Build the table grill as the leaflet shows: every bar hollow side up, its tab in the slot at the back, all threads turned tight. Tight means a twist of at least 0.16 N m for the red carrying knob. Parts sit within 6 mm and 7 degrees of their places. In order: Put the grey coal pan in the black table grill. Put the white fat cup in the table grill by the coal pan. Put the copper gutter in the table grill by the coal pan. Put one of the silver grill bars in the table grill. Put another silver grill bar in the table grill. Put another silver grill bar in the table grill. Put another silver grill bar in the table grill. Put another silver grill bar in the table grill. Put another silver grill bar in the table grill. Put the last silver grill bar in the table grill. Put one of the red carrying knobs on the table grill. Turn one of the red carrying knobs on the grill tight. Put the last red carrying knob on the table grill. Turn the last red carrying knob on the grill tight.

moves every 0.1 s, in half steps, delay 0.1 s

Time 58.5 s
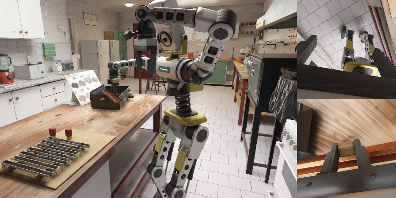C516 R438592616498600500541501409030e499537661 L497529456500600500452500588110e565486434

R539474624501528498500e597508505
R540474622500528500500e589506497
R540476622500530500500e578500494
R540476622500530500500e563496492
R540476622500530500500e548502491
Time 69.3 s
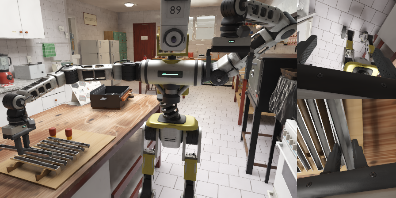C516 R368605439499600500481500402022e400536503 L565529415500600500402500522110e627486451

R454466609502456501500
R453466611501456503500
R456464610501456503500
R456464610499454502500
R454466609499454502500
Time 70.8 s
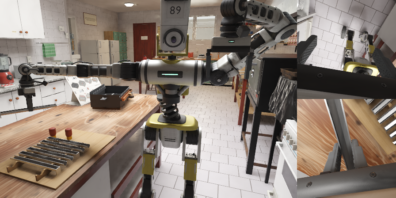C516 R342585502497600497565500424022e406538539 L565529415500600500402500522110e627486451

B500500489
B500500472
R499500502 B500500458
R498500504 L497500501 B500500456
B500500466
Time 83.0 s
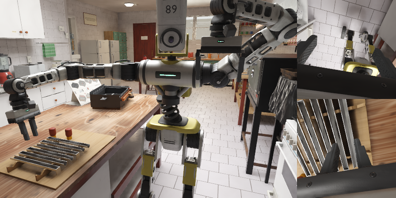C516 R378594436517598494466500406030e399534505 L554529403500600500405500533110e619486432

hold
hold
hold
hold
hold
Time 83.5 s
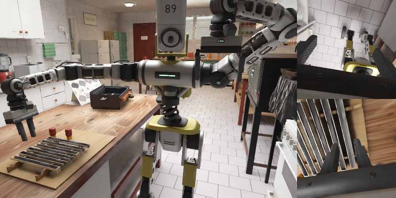C516 R378594436517598494466500406030e399534504 L553529403500600500405500533110e618486432

R498534504
R497568507
R494584508
R494584508
R497578505
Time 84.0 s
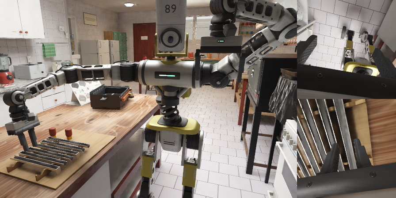C516 R377610437517598494466500406030e399539503 L553529402500600500405500533110e618486432

R498570504
R499564502
R500554500
R500532500
R500510500501502503470
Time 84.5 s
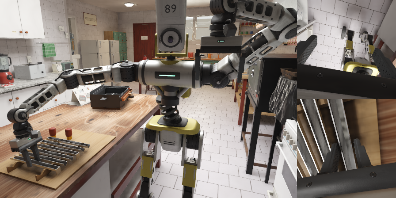C516 R377626438517598494466500406030e400544499 L553529402500600500405500533110e618486432

hold
R498498499500500500500
hold
R500494500
R500464500
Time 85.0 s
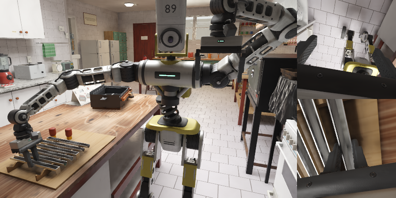C516 R376625438516599494466500406022e400544499 L553529402500600500405500533110e618486432

R498430504500504500500
R489410528500520500500
R475414559498538499500
R463438589499554497500
R457462603499564497500
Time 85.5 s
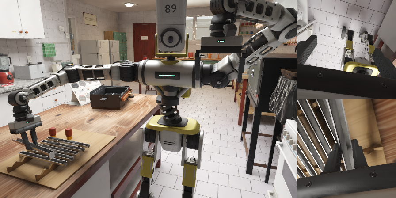C516 R371606449514598490443500418022e400537516 L553529403500600500405500533110e618486432

R454472609499568497500
R454474609499570497500
R451474610500570500500
R451474610500570500500e530502573
R451472610498570499500e531504567
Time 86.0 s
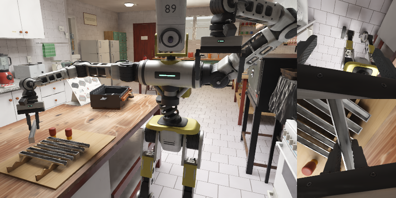C516 R358599479505598482404500471022e406536539 L553529402500600500405500533110e618486432

R452472612498570499500e531504556 Le501502498
R452474612500570500500e531498547
R452476612500570500500e526500539
R452474612499570502500
R451474614499570502500
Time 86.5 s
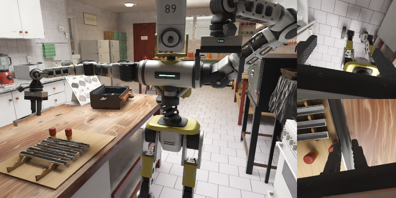C516 R346592507494598481405500530022e413536550 L553529402500600500405500533110e618486431

R451472614499568502500
R454474609500566500500
R462478592500558500500
R469482572499544502500e494504495
R481490540501524503500e494506495
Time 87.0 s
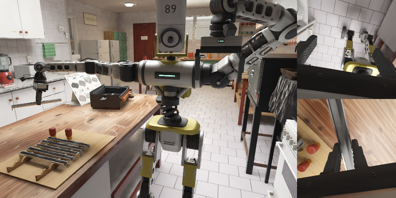C516 R334586535484598487438500579022e415534553 L553529403500600500405500533110e618486431

Re499500497
hold
R501498498500500500500
B499500500
B492500500
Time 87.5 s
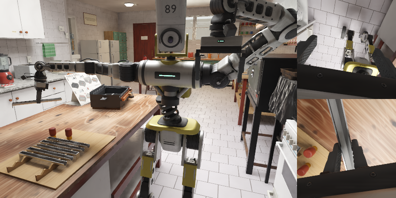C516 R333585538482598488444500583022e414534553 L553529403500600500405500533110e618486432

B479500500
B465500499
B454500499
B445500499
B440500499
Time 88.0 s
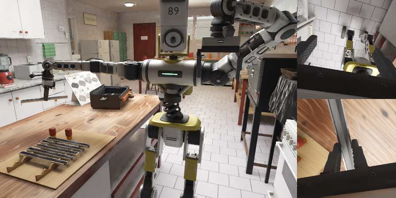C516 R339585557482598489444500583022e421534571 L560529421500600500406500533110e625486450

B439500499
B442500499
B449500499
B459500500
B472500500
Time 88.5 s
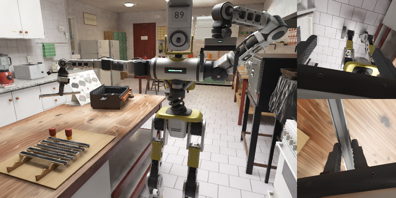C516 R349585586482598488445500583022e431534600 L569528449500600500406500533110e634486478

B486500500
B497500496
B501500487
B501500475
R502498505 B500500463
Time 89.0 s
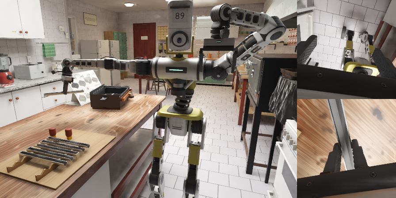C516 R352585596482598489448500585022e434534607 L566529451500600500407500537110e633486477

L499500502 B499500452
R501498503 L498500499 B499500442
R501500503 B500500435
B500500429
B500500425
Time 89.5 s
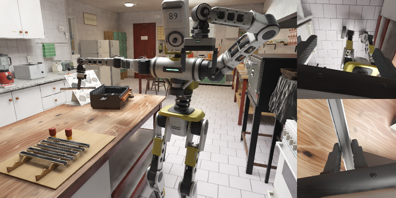C516 R367585639480598493468500595022e450534631 L544529450500600500417500556110e614486460

L500500500 B500500423
R501498503 B500500424
B500500426
R500498500 B500500431
B500500438
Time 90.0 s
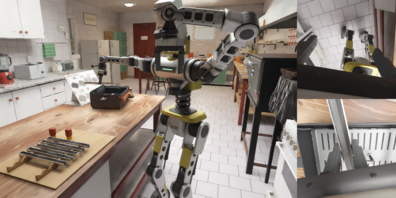C516 R400585686479598499496500600022e476534655 L516529455500600500436500577110e586486445

R499498497 B500500446
B500500456
R499498497 B500500467
L503500499 B500500480
R498498499 B500500492
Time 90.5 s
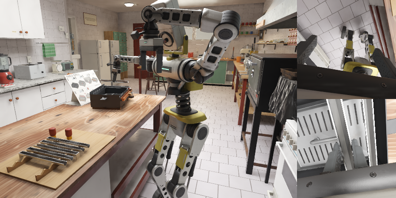C516 R421585706479598502510500599022e491534664 L502529461500600500448500586110e571486441

R497498497
hold
hold
hold
R508520506
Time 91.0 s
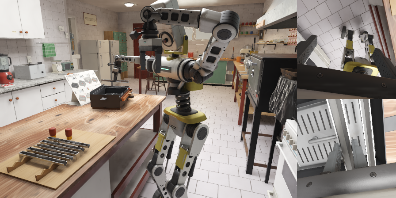C516 R421585706479598503511500599022e493534665 L502529461500600500449500586110e570486441

R514540513499502502500
R506548511
R494546504
R489540499
R493534501
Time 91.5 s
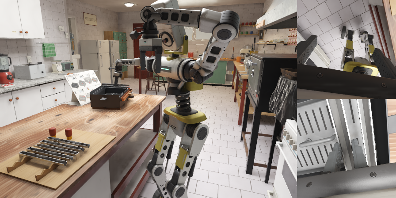C516 R421597708478598502512500599022e491537665 L502529461500600500449500586110e570486441

R497530501
R500526500
R500516500
R500504500
hold
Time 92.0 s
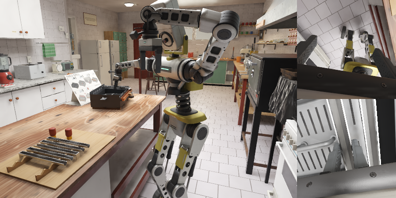C516 R421602708478598502512500599022e490538664 L502529461500600500449500586110e570486441

hold
R500502500500500500510
R500502500500500500508
hold
hold
R500480500
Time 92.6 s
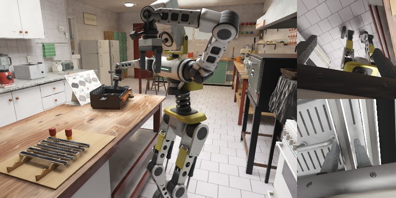C516 R421603708478598502512500599030e490538664 L502529461500600500449500586110e570486441

R500446500
R493428481499488497500e506484501
R481430447500468496500e504490502
R466454416500450496500
R459486397501438494500
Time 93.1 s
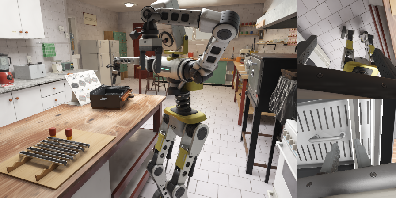C516 R418588701480598499496500600030e491536665 L502529461500600500449500586110e570486441

R456508387502432492500
R457514383503430493500
R456514385503430493500
R457514388504430495500
R456514387504430495500
